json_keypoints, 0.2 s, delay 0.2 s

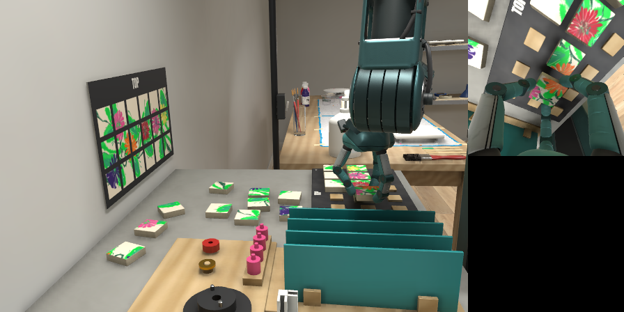R 100 -161 57, 1 -1 -100, -100 0 -1, 49, tips 0 -28 150, 30 17 152, -31 18 152. Base. Camera 208 659 366, 19 -94 -27, -98 -19 -5
{"arm": {"points": [99.1, -159.4, 176.6, 134.1, -160.9, 56.8, 65.4, -160.6, 56.4], "thumb": [0.0, -27.6, 150.5], "index": [30.1, 17.4, 152.1], "middle": [-30.9, 17.8, 152.1]}, "base": [0.0, 0.0, 0.000]}

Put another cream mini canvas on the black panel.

{"arm": {"points": [96.2, -157.8, 173.6, 123.3, -158.2, 53.7, 69.3, -158.0, 53.6], "thumb": [0.0, -22.5, 148.9], "index": [13.1, 9.3, 146.1], "middle": [-12.8, 9.8, 146.1]}, "base": [-0.2, 0.0, 0.000]}
